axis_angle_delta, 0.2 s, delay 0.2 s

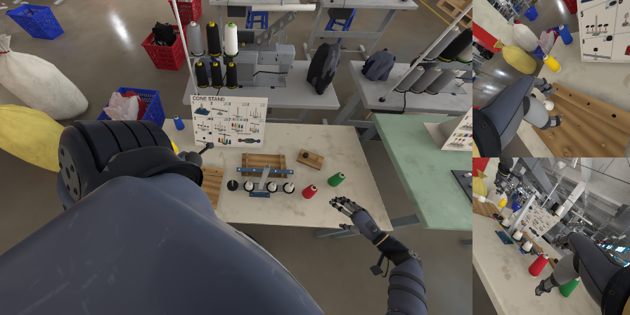R 493 -154 167, 12 59 -80, 20 77 60, 96, tips 15 -12 123, 21 106 124, 4 106 125, -13 107 122, -28 104 102. L 213 469 154, 1 -1 -100, 2 -100 1, 50, tips 15 -14 124, 24 -80 125, 6 -79 125, -10 -40 66, -21 -39 60. Base. Head 44 60. Camera 98 46 889, 36 35 -87, 70 -72 0

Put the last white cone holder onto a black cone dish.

right position: 0.0 0.0 0.0; ring: 0.0 0.0 0.0
left position: -6.7 4.8 -4.9; rotation: 0.02 0.03 1.00 13.9; gripper: 5.0; thumb: 0.0 0.1 0.0; index: 0.0 0.1 0.0; middle: 0.0 0.1 0.0; ring: 0.0 0.0 0.0; little: -0.1 0.0 0.0
base: 0.0 0.0 0.0
head: -0.1 -0.1
